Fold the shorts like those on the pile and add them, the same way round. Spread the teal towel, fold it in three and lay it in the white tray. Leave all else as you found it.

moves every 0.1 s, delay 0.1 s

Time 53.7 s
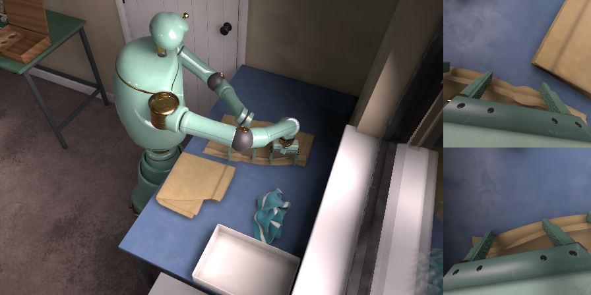C551 R568832492498598481400500508100e515751463 L521831497497591459400500507100e490784584

R499494496 L498495496498500500500
R499492497 L499492498
R499489498 L500489498
R499486499 L499487499
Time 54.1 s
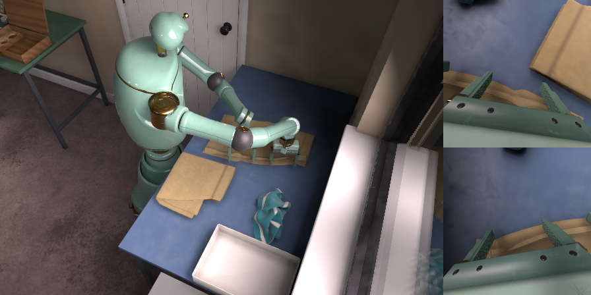C551 R568829490499598480400500508100e515750461 L520829495497590457400500507100e490784584

R500485500 L499486499
R499485500 L500485500
R499486499 L500486499
R499489499 L500489500
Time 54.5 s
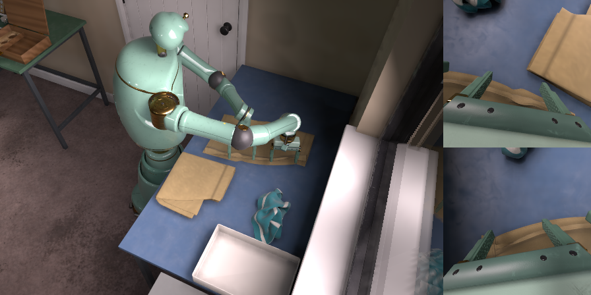C551 R568823490499598480400500508100e515746459 L520822495497590456400500507100e491781584

R500492500 L499493500
R500495500 L499495500
R500497500
R499499500
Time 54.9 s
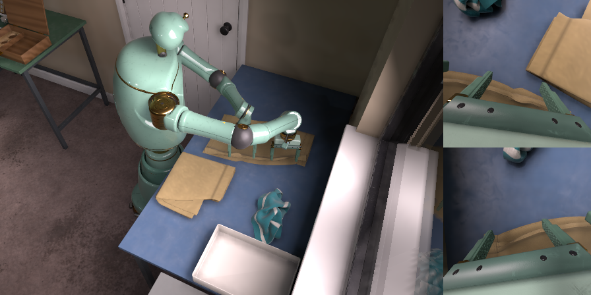C551 R568820489499598480400500508100e514744459 L520820495497590456400500507100e492780584

hold
hold
R499499500 L500499503
R499498499 L501499506501501500500
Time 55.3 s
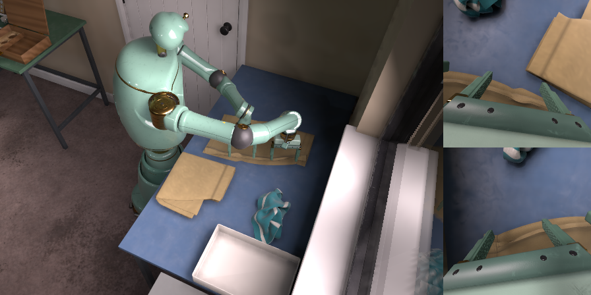C551 R568820489498598480400500508100e514744459 L520820495497590456400500507100e492780584

R499497497501502500500 L504498511502502500500
R497496496502503500497 L505497516503503499497
R496496497502503500500 L507496522504504499500
R495495497502503499500 L509495527506504499500
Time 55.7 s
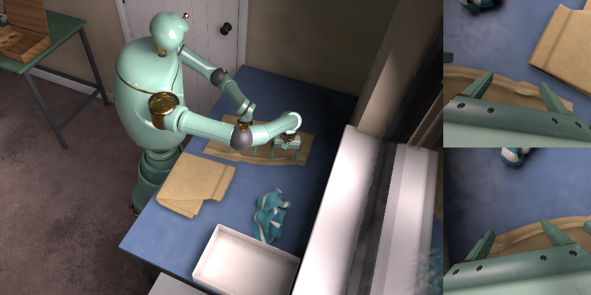C551 R567819488498598481401500511097e514743457 L522819500496591460401501511097e493779586

R493495498502503499500 L510495529507505499500
R492495499503504500496 L510496530506505499497
R491496500503504500500 L510497530506505499500
R490496501503504500500 L511497529507506499500
